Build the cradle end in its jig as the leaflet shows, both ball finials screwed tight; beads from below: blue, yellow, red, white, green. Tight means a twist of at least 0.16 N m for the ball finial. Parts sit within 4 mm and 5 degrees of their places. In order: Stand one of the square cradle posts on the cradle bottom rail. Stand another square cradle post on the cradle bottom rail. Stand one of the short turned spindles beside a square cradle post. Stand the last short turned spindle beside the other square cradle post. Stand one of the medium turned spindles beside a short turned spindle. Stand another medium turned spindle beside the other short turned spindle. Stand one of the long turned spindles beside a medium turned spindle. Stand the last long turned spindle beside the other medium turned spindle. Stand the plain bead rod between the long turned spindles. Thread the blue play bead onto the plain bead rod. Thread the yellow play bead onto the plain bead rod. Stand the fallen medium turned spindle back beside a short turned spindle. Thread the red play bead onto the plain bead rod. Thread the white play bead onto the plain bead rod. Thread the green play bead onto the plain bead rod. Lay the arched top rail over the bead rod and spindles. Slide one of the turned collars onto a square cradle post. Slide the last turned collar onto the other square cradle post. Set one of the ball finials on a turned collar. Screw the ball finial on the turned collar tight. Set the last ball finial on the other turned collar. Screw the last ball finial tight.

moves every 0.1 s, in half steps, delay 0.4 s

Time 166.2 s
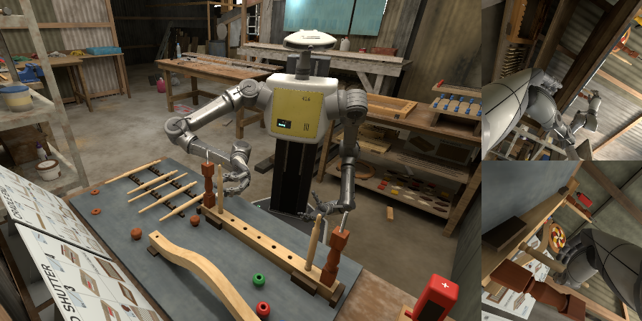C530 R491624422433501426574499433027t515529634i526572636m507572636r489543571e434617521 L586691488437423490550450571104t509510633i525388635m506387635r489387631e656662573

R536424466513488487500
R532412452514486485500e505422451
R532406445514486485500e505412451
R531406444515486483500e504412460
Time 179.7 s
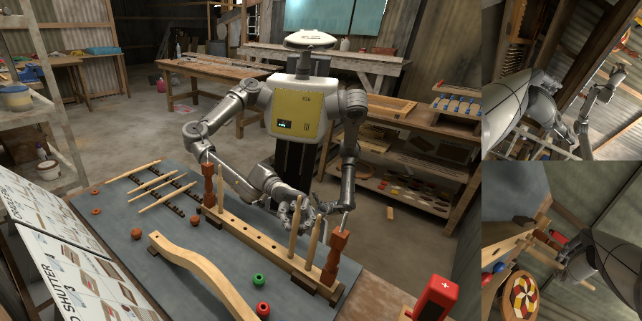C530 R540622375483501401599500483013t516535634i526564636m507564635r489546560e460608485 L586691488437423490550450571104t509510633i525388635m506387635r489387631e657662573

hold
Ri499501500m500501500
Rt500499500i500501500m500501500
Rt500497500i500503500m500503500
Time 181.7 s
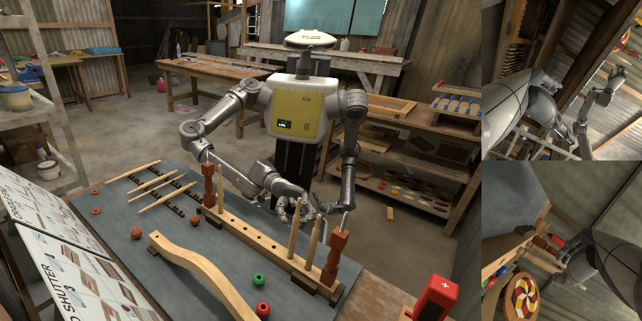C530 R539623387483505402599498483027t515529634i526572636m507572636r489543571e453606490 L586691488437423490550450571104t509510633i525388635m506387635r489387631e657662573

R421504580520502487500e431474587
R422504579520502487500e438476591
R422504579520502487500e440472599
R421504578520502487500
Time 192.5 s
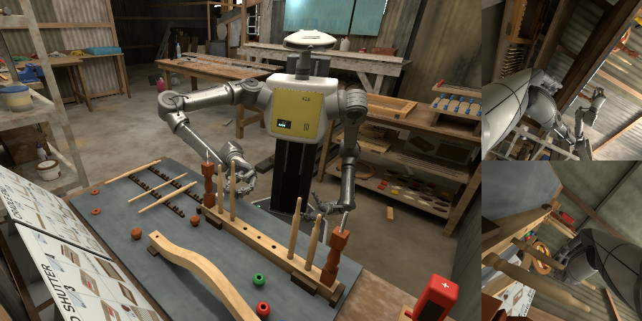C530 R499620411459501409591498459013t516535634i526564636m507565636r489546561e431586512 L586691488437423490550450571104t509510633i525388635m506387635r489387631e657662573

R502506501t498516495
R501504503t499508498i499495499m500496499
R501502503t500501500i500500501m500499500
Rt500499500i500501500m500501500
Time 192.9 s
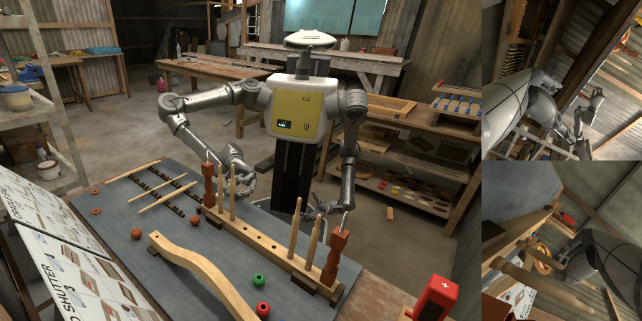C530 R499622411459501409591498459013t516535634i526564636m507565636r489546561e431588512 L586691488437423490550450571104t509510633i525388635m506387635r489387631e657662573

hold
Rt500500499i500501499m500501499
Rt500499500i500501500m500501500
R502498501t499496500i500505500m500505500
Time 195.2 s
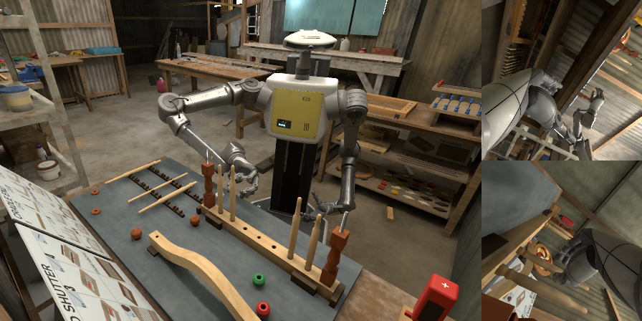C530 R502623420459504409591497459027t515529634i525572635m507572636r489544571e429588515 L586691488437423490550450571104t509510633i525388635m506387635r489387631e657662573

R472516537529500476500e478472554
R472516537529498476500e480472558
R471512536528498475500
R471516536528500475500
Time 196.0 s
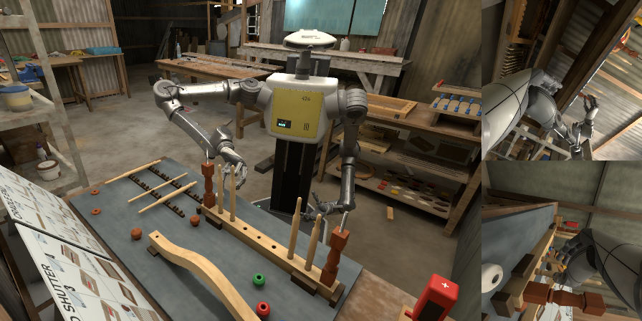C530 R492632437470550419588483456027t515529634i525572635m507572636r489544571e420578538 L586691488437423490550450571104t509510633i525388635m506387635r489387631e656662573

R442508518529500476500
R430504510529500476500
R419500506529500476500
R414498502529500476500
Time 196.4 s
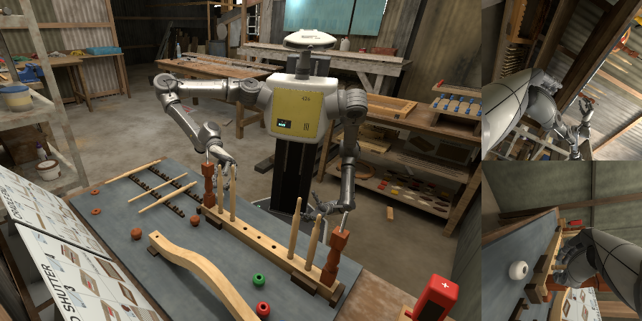C530 R485636444481571432585477452027t515529634i525572635m507572636r489544571e418574551 L586691488437423490550450571104t509510633i525388635m506387635r489387631e656662573

R412496501527502476500
R410496500527502476500e503490492
R410496500529500476500e502494478
R417498500528500478500e501502472
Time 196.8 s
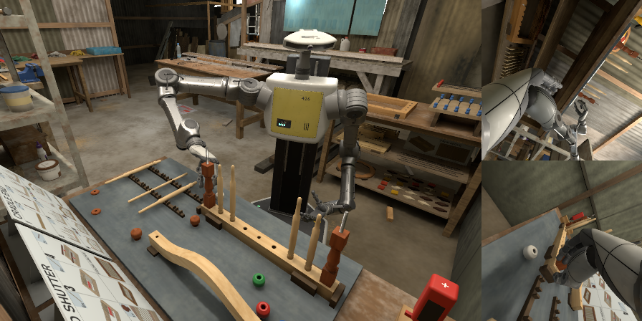C530 R468638447496587450580473447027t515529634i525572635m507572636r489544571e418569558 L586691488437423490550450571104t509510633i525388635m506387635r489387631e656662573

R427498499523500482500e501504468
R448500500517500487500e502504471
R469498500511500493500
R488498500
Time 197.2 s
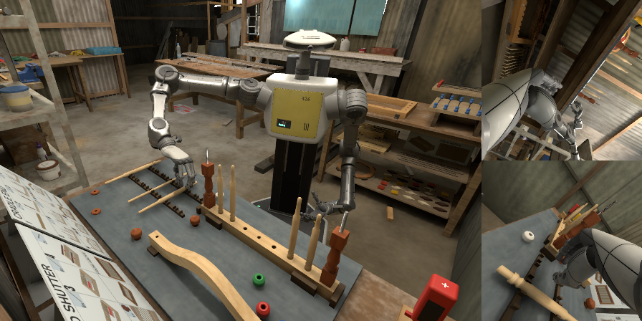C530 R449638448514594469574470440027t515529634i525572635m507572636r489544571e419568555 L586691488437423490550450571104t509510633i525388635m506387635r489387631e657662573

hold
hold
hold
hold
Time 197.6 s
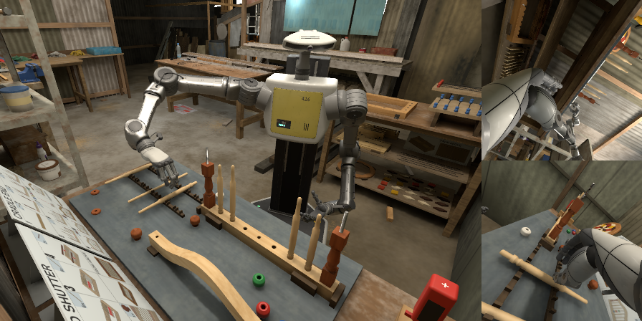C530 R438638448523595480571470437027t515529634i525572635m507572636r489544571e419569551 L586691488437423490550450571104t509510633i525388635m506387635r489387631e657662573

R502506501
R502516501
R502528501502500501500
R502536501
R502536501
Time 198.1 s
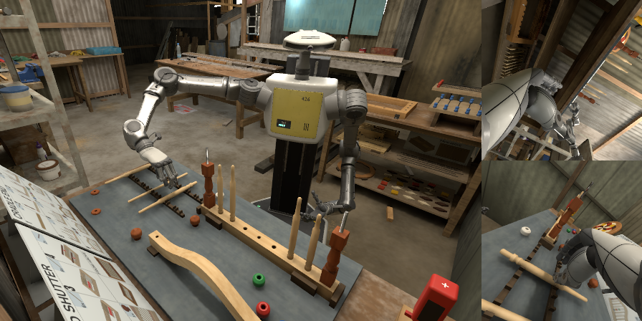C530 R439638448522595480572470437027t515529634i525572635m507572636r489544571e419569551 L586691488437423490550450571104t509510633i525388635m506387635r489387631e657662573

R503532499
R503522499
R502514501
R502506501
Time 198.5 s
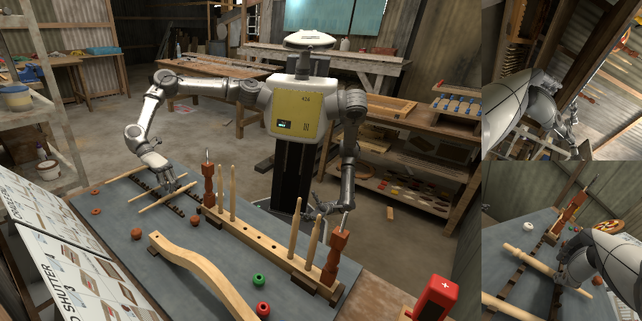C530 R438646448522596481572471437027t515529634i525572635m507572636r489544571e419573549 L586691488437423490550450571104t509510633i525388635m506387635r489387631e657662573

hold
hold
Rt500501500m500498500
Rt501504500i500496500m500495500
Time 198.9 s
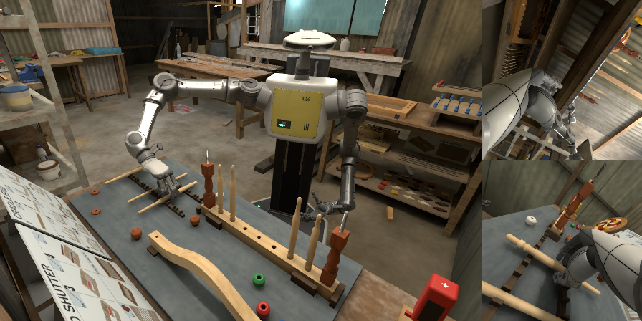C530 R438651448522596481572471437027t515529634i525572635m507572636r489544571e419575548 L586691488437423490550450571104t509510633i525388635m506387635r489387631e657662573

Rm500495499
Rt501504500i500496500m500494499
Rt501504500i500496500m500495500
Ri500496500m500499500
Rt500499500i500496500m500501500
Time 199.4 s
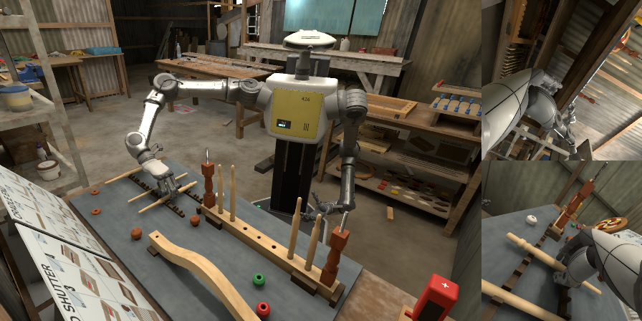C530 R438651448522596481572471437022t515531634i525570635m507569636r489544571e419575548 L586691488437423490550450571104t509510633i525388635m506387635r489387631e657662573

Rt500503499i500499500m500498499
Rt501509498i500497499m500494498r500500498
Rt501516495i499494497m500491497r500500497
R503496502t501517495i499492497r500500497
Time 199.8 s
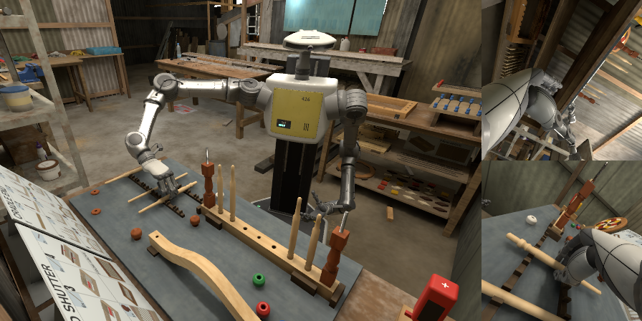C530 R438651448522596481572471437017t516533634i526566636m507567635r489544571e419575548 L586691488437423490550450571104t509510633i525388635m506387635r489387631e657662573

R503490502t501516495m499491497r500500497
R502482501t501516495r500500497
R502468501t501516495r500500497
R504456500496500502500t501516495m500491496r500500497
R510448495490500508500t501516495r500501497
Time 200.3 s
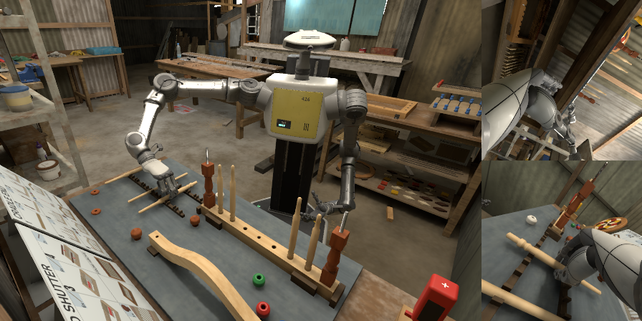C530 R439650448522596481572471437013t516536634i526565635m507565635r489544568e419575548 L586691488437423490550450571104t509510633i525388635m506387635r489387631e657662573

R516446489484498511500t501516495r500501497
R522446488476496516500t501516495r500501497
R529450488471496520500t501516495
R532450490470496521500t501516495r499501498
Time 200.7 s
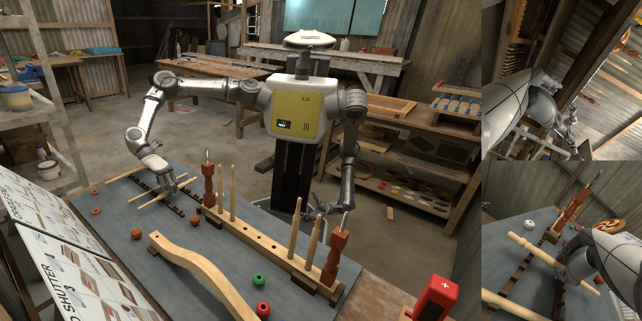C530 R439643448520596479572471437013t516536634i526565635m507565636r490544564e419571551 L586691488437423490550450571104t509510633i525388635m506387635r489387631e657662573

R533450492470496521500t501516495r499502499
R535452493470496521500t501516495
R536454495468496520500t501516495
R537456497468496520500t501516495
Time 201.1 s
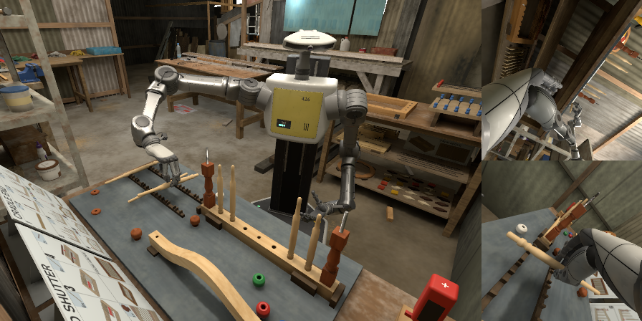C530 R443632444509592462578470445013t516535634i526565635m507565635r489545561e419567557 L586691488437423490550450571104t509510633i525388635m506387635r489387631e657662573

R536458499470496521500t501516495
R539460501470494521500t501516495
R541462502470494521500t502516495
R541464502468496520500t502516495
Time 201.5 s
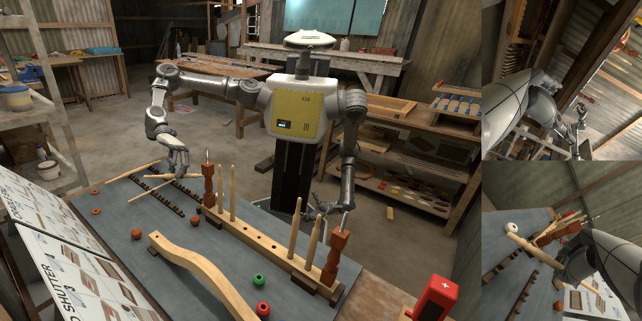C530 R450622441496581442584471454013t516535634i526565635m507565635r488547560e419566564 L586691488437423490550450571104t509510633i525388635m506387635r489387631e657662573

R543468503468496520500t502516495
R542470508470496521500t502516495
R542472508470496521500t502516495
R544476509468496520500t502516495
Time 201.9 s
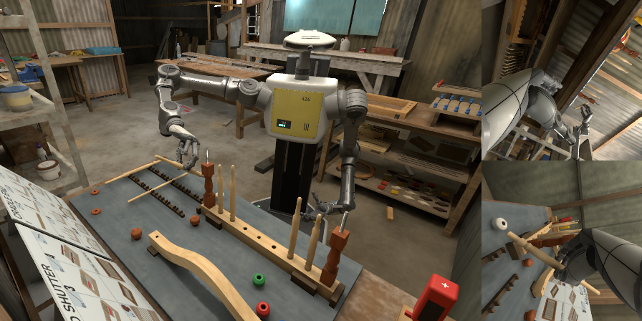C530 R458613441486564425590476463013t516535634i526565635m507565635r488547560e419570568 L586691488437423490550450571104t509510633i525388635m506387635r489387631e657662573

R544478509468494520500t502516495
R543480510470494521500t502516495
R544482509470496521500t502516495
R547488504471496520500t502516495
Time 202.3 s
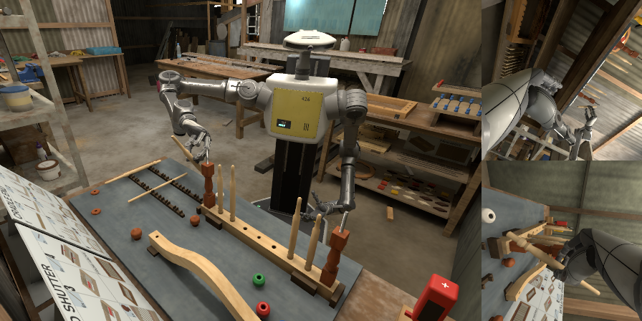C530 R466606442479543412594484470013t516535634i526565635m507565635r488547560e418581571 L586691488437423490550450571104t509510633i525388635m506387635r489387631e657662573

R549494497475496517500t502516495
R554498485479498515500t502516495
R561504470484498511500t502516495
R569510454491500506500t502516495
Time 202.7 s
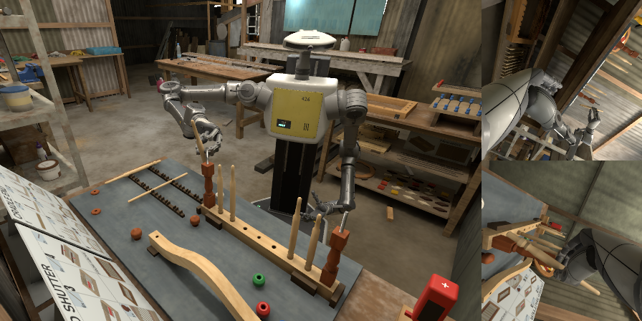C530 R475601443477518404597493476013t516535634i526565635m507565635r488547560e418593570 L586691488437423490550450571104t509510633i525388635m506387635r489387631e657662573

R573514440495500504500
R577516433499500502500
R578518428500502500500
R578518428
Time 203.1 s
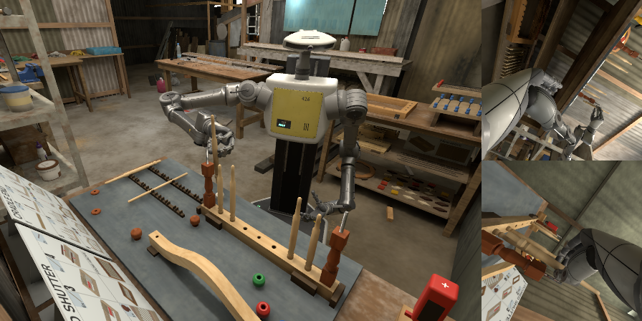C530 R487601438477502403597499477013t516535634i526565635m507565635r488547560e420601555 L586691488437423490550450571104t509510633i525388635m506387635r489387631e657662573

R578518428502502501500
R578518428
R579518427501502498500e562522402
R576520427501502498500
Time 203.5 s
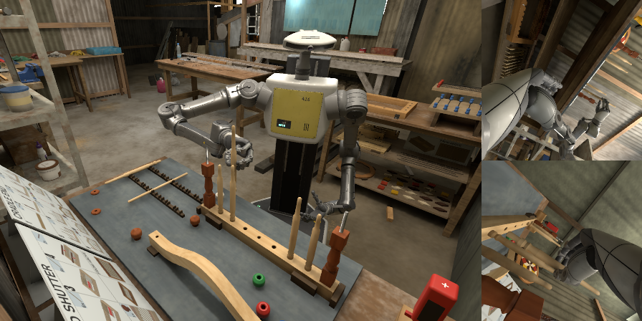C530 R504605422476499403597500476013t516535634i526565635m507565635r488547560e427608529 L586691488437423490550450571104t509510633i525388635m506387635r489387631e657662573

R571520429
R557516432501502498500
R538514436
R514512443
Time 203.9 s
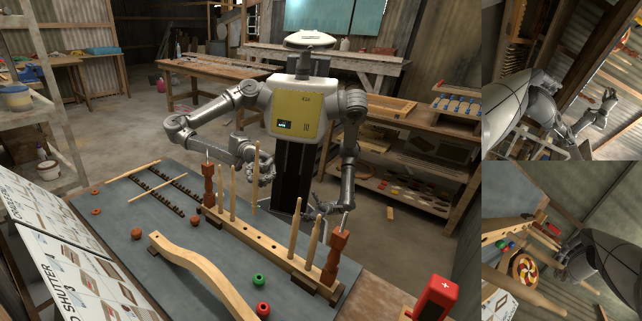C530 R520609406474499403597500474013t516536634i526565635m507565635r488547560e440613507 L586691488437423490550450571104t509510633i525388635m506387635r489387631e657662573

R496508453
R491504466
R491500480
R495500492
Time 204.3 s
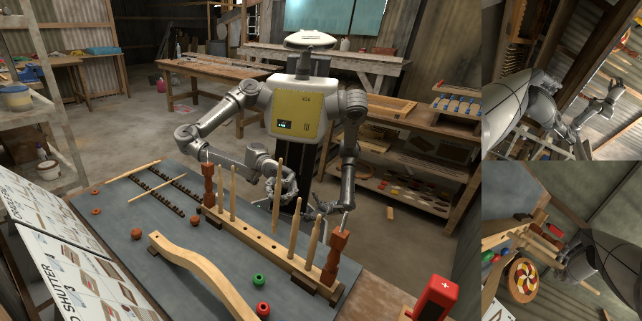C530 R531613391473500404596500473013t516536634i526565635m507565635r488547560e452618496 L586691488437423490550450571104t509510633i525388635m506387635r489387631e657662573

hold
R501498503
hold
hold
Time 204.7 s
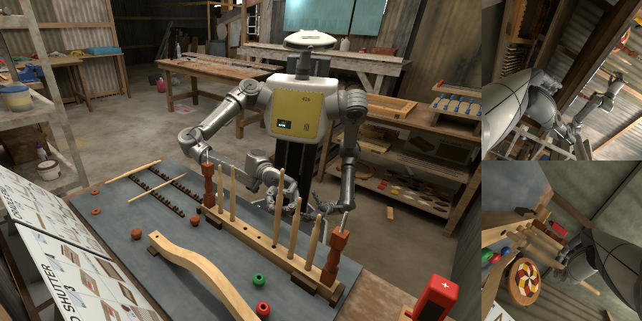C530 R530614384473500404596500473013t516535634i526565635m507565635r488547560e454618495 L586691488437423490550450571104t509510633i525388635m506387635r489387631e657662573

hold
R501500503499500502500
R501504503496500502500
R501508503496500502500
R501510503496500502500e502508504
R501508503e502508504
R499508502
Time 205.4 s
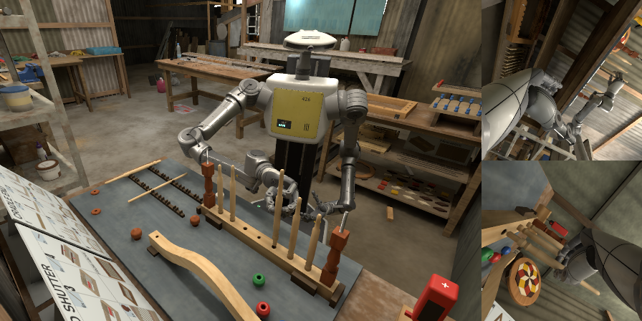C530 R530614384473499404596500473013t516535634i526565635m507565635r488547560e454619495 L586691488437423490550450571104t509510633i525388635m506387635r489387631e657662573

R499508502
R501508503
R501508503
R499508502m499490495
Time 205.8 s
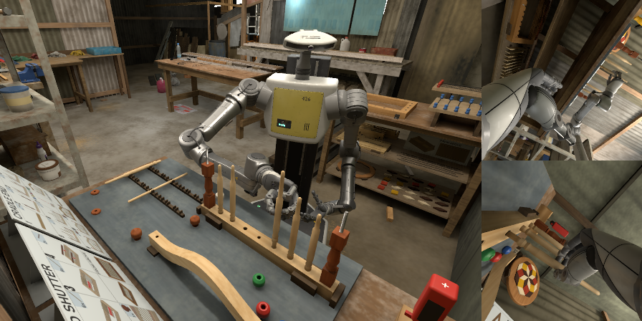C530 R530617384473497404596501473013t516535634i526565635m507565635r488547560e455621496 L586691488437423490550450571104t509510633i525388635m506387635r489387631e657662573

R499508502
R501508503
R501508503
R500510500
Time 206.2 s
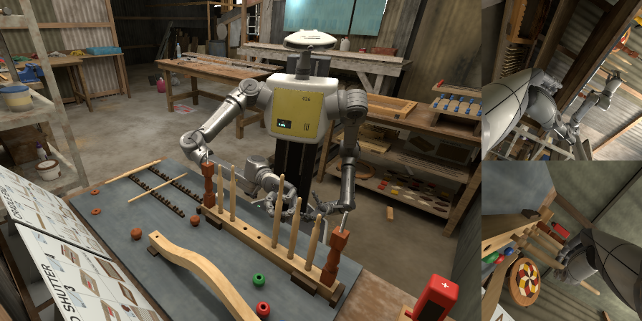C530 R530619385473497404596501473013t516535634i526565635m507565635r488547560e455624497 L586691488437423490550450571104t509510633i525388635m506387635r489387631e657662573

R500508500
R501506503t502512497i499495499m500493497
Rt501504499i500498500m500498499
Rt500499500i500501500m500501500
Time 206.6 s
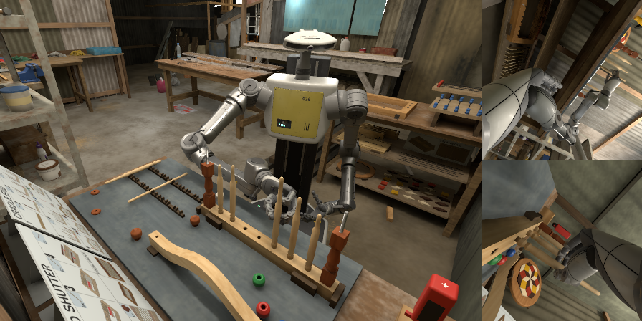C530 R530621385473497404596501473013t516535634i526565635m507564635r488547560e456626497 L586691488437423490550450571104t509510633i525388635m506387635r489387631e657662573

hold
Ri500501500m500501500
Rt500499500i500501500
Rt500497500i500503500m500503500
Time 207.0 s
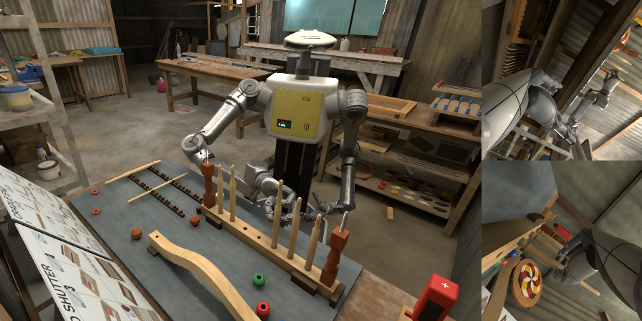C530 R530623385473497404596501473016t516534634i526566635m507566635r488547560e456627498 L586691488437423490550450571104t509510633i525388635m506387635r489387631e657662573

Rt499495500i500505500m500506500r500498503
Rt499497500r501497507
Rr501497507
Rr500499506
Rr500500504
Rr500500503
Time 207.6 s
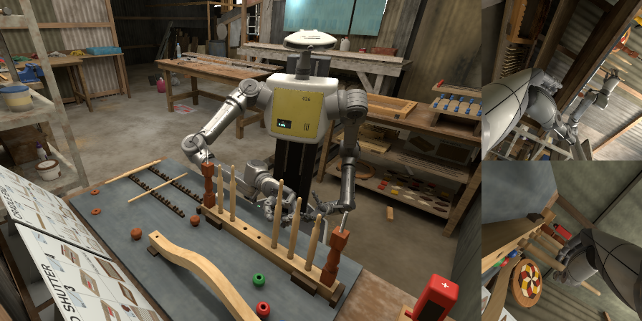C530 R530623384473497404596501473025t515530634i526570635m507571635r489546562e456627498 L586691488437423490550450571104t509510633i525388635m506387635r489387631e657662573

hold
hold
R503498511
R505500522
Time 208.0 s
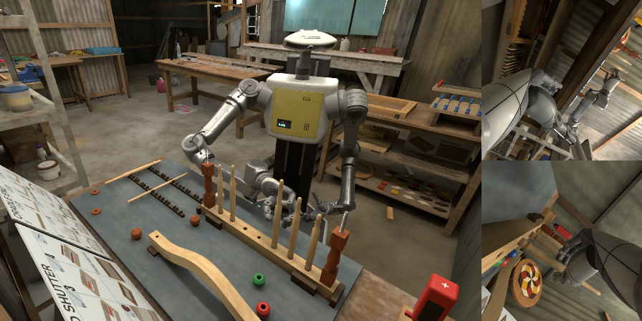C530 R530623384473497404596501473027t515529634i526572635m507572636r489544570e456627498 L586691488437423490550450571104t509510633i525388635m506387635r489387631e657662573

R508500540
R507500556501500498500
R492502573505502496500e464494532
R474504583509502494500
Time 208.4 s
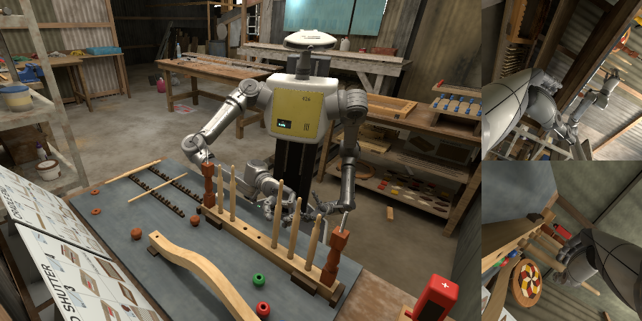C530 R530623386473497404596501473027t515529634i526572635m507572636r489544571e456627499 L586691488437423490550450571104t509510633i525388635m506387635r489387631e657662573

R456506588513502491500
R445508591516502489500
R434508586517502487500
R428508578520502487500e434464586
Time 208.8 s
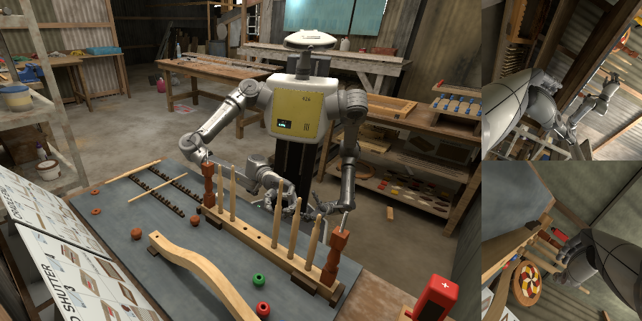C530 R530624399473500404596500473027t515529634i526572635m507572636r489544571e448626506 L586691488437423490550450571104t509510633i525388635m506387635r489387631e657662573

R419508569524500484500e434446591
R413508564525500483500
R406508559527500484500
R403506557527500484500
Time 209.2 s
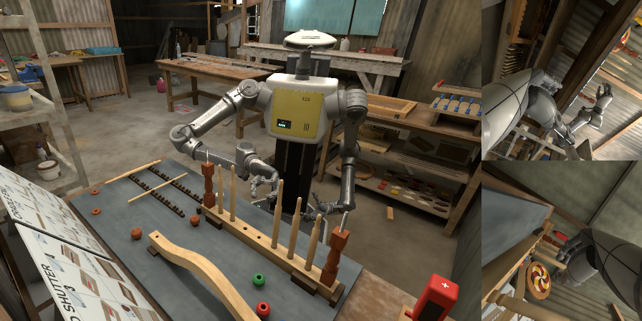C530 R517626418473514405596495472027t515529634i526572635m507572636r489544571e434621523 L586691488437423490550450571104t509510633i525388635m506387635r489387631e657662573

R404508555528500482500
R405508554528500482500
R405508554528500482500
R403508553527500484500
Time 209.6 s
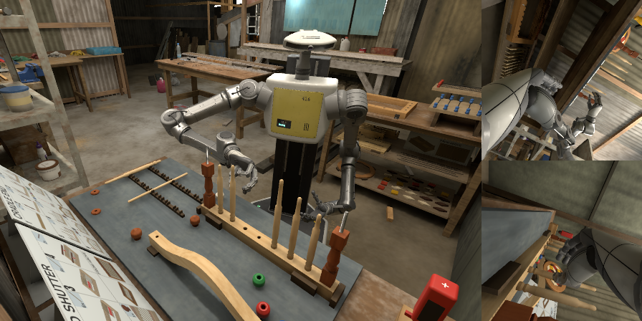C530 R498629432476536410595489470027t515529634i526572635m507572636r489544571e422607546 L586691488437423490550450571104t509510633i525388635m506387635r489387631e657662573

R403510553528500485500
R403510553529500483500
R404508551528500482500
R405510554528500482500
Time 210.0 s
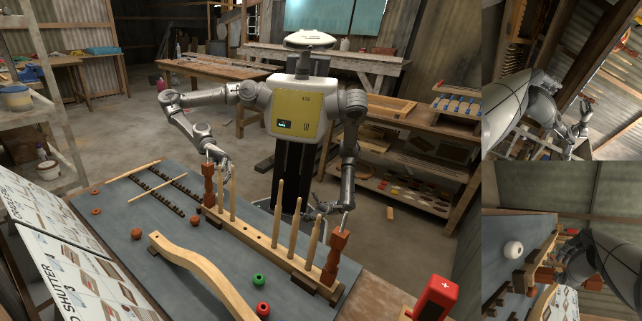C530 R477632445483557419593482468027t515529634i526572635m507572636r489544571e418589567 L586691488437423490550450571104t509510633i525388635m506387635r489387631e657662573

R402510554529498483500
R403510553528498485500
R403512553528500485500
R403514553529500483500
